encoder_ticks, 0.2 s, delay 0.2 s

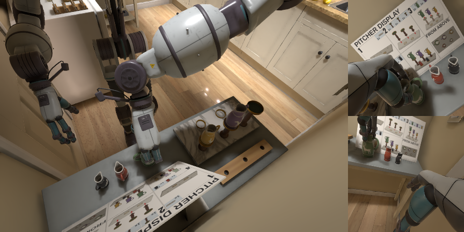R joints -36 17 16 139 22 -56 22, 300 -319 25, 10 20 -97, 97 -25 5, 119, tips 21 -14 152, 30 130 154, 6 130 155. L joints 95 17 -118 112 38 -74 112, 562 -91 104, 0 1 -100, -100 1 0, 33, tips 21 -30 153, 30 -84 154, 6 -82 154. Torso joints 569. Base. Camera 792 -145 640, -49 30 -82, 44 89 7
1635,2245,2229,3629,2297,1408,2300,119,21,-14,152,30,130,154,6,130,155,3128,2244,700,3321,2486,1204,3319,33,21,-30,153,30,-84,154,6,-82,154,569,0,0,2048

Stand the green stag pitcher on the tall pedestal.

1634,2244,2229,3630,2296,1409,2300,119,21,-14,152,30,130,154,6,130,155,3160,2266,710,3359,2505,1208,3291,18,22,-41,151,29,-75,152,6,-80,153,568,0,0,2048
